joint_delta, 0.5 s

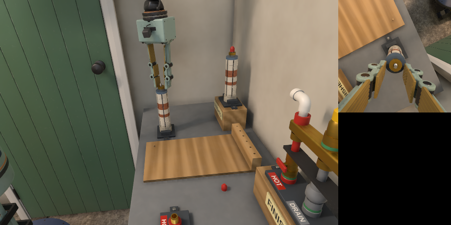R joints -21 42 108 1 30 145, 722 264 240, 0 1 -100, -82 57 0, 39. Torso joints 220. Base. Camera 737 -580 534, 0 89 -46, 100 -5 -9

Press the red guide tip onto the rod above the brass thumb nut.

R502483503497513503501 B500500500
